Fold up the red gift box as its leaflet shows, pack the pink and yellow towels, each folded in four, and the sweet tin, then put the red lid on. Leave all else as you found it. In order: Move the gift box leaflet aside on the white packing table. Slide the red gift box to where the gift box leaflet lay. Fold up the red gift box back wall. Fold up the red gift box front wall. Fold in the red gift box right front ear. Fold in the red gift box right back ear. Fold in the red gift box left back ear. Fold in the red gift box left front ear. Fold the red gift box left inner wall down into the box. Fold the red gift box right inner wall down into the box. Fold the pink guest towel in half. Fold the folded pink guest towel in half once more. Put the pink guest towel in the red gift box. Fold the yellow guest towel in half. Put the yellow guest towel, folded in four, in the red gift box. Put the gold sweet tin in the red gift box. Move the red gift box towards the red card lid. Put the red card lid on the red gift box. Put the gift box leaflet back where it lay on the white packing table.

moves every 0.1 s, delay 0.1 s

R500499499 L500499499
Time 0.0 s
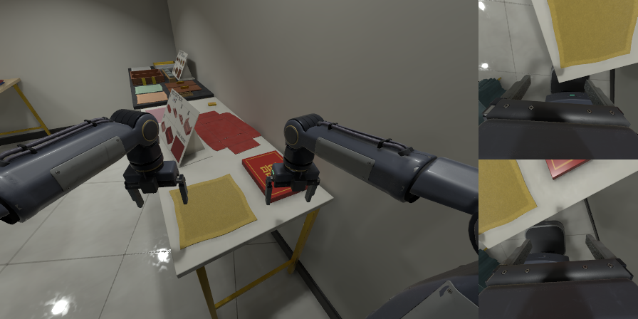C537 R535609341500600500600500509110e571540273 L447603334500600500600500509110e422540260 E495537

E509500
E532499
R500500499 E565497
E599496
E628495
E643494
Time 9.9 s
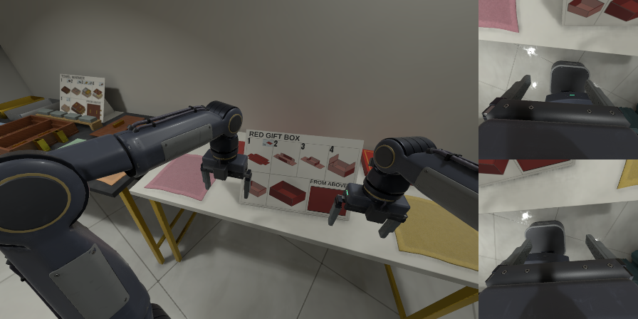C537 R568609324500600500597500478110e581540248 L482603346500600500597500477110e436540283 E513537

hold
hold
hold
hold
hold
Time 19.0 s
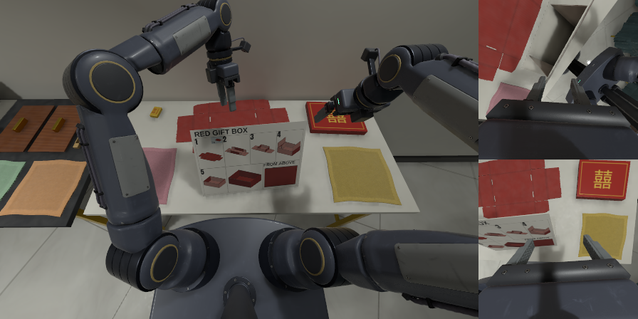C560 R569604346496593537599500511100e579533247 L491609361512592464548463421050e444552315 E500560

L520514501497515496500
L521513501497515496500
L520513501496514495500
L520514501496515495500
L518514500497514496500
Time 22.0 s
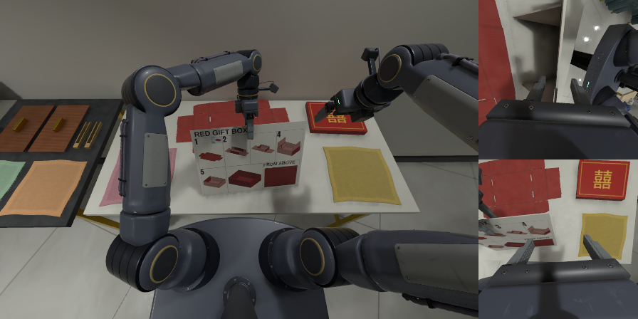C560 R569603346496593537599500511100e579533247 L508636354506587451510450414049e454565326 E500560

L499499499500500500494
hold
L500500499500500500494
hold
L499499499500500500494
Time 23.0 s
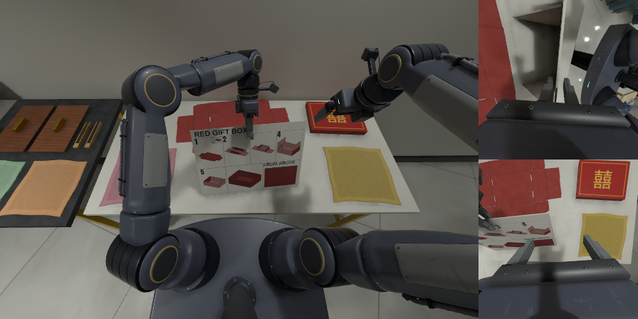C560 R569603346496593537599500511100e579533247 L508636354505587451510451414014e454565326 E500560

L499499499500500500495
hold
L500499499500500500497
hold
L499499499500500500497
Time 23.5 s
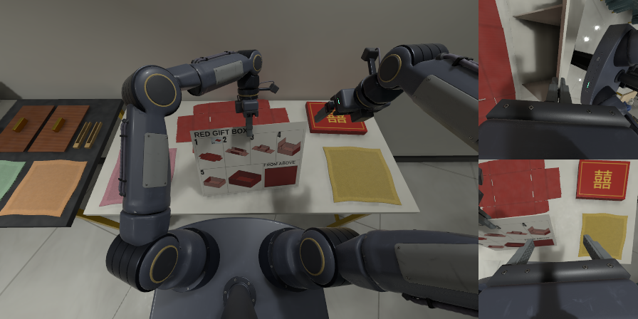C560 R569603346496593537599500511100e579533247 L508636354505587451510450414003e454565326 E500560

L499499499
hold
L499499499500500500504
hold
hold
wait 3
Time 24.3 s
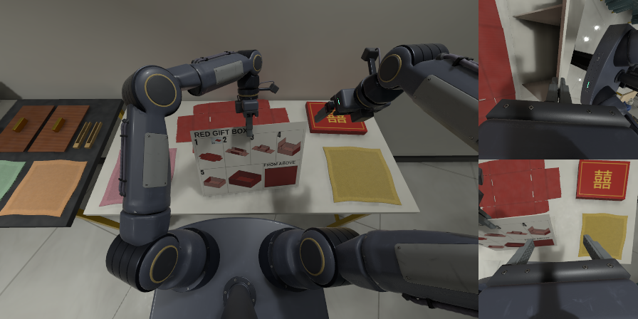C560 R569603346496593537599500511100e579533247 L508636354505587451510450414003e454565326 E500560

hold
L499497499
L499495499
L499493498
L500494498
hold
L499497499
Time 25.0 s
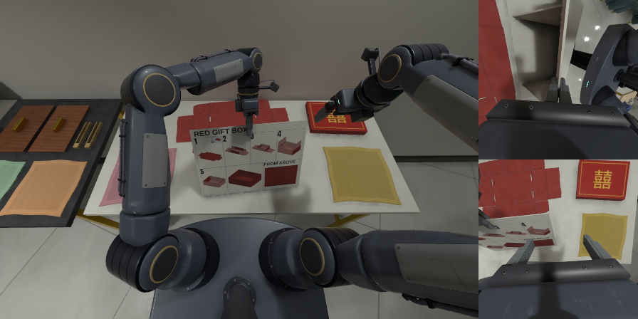C560 R569603346496593537599500511100e579533247 L508634354505587451510451414003e454565325 E500560

L499497499
hold
L499497499
L499491499
L499484499
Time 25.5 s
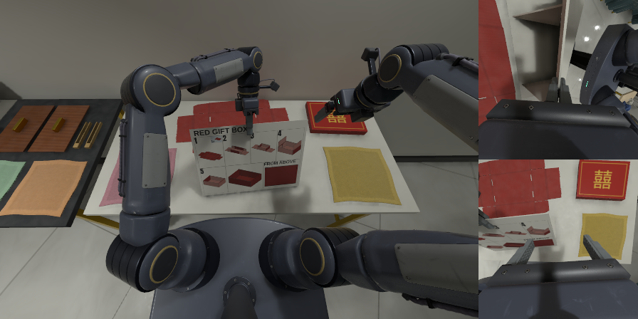C560 R569603346496593537599500511100e579533247 L508633354505587451510451414003e454564325 E500560

L500480499
L499479499
L499479499
L497480499499499499500
L487486502500494499500
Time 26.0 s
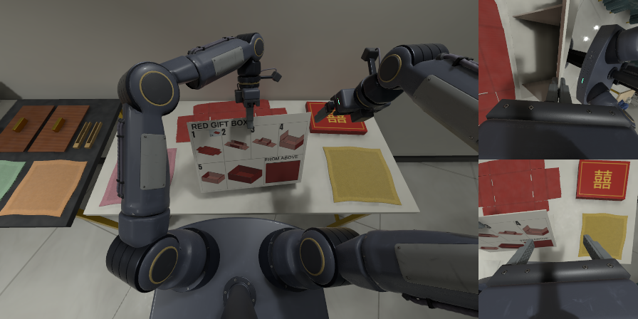C560 R569603346496593537599500511100e579533247 L508624354505587451510450414003e455562323 E500560

L476492506500489500500
L468495508500486500500
L468495508499486500500
L468495508499485500500
L469495507499486501500
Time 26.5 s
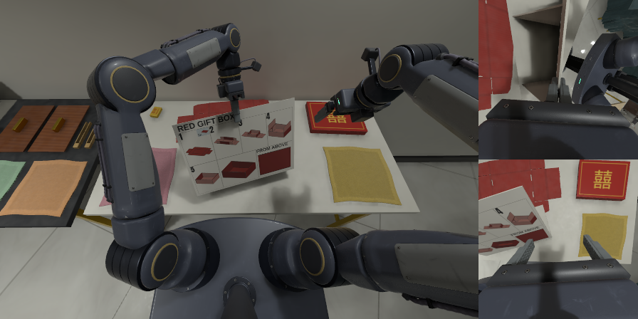C560 R569603346496593537599500511100e579533247 L496620358516587453527450417003e445558320 E500560

L469496508500486501500
L469495508500486500500
L469495508500485500500
L468495509500485500500
L469495509500486500500
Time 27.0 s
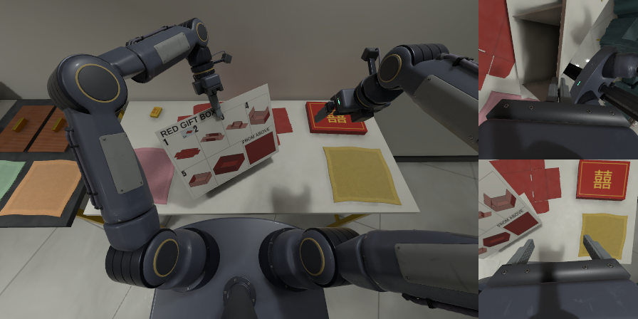C560 R569603346496593537599500511100e579533247 L480619362527587459548451427003e434555316 E500560

L469495509499486500500
L469495508499486500500
L468495508500485500500
L469497506500486500500
L470498505500486499500
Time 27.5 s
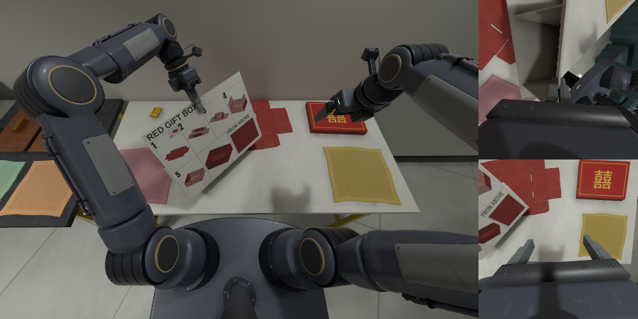C560 R569603346496593537599500511100e579533247 L464617367537587467565451442003e426553311 E500560

L470499504500486499500
L469499504500485500500
L470498503499485500500
L470498504500485500500
L470498504500486500500
